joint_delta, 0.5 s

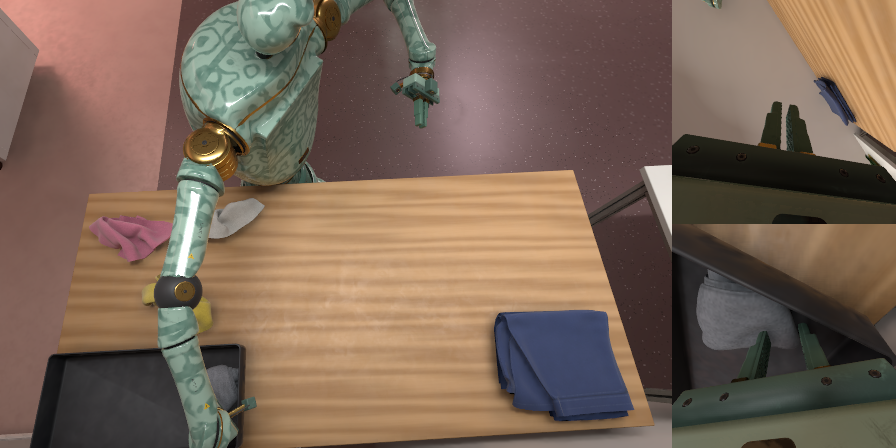R joints 98 72 -127 36 -95 92 -136, 345 -733 42, -22 -2 -98, 92 -35 -20, 36. L joints 37 80 -44 128 161 -22 141, 445 179 225, 43 -89 -16, 64 42 -64, 8. Torso joints 280. Base. Camera 559 -502 1108, -18 31 -93, 87 49 0

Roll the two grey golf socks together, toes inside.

R421452515411556506455500 L502499499500498500502501 B500500500
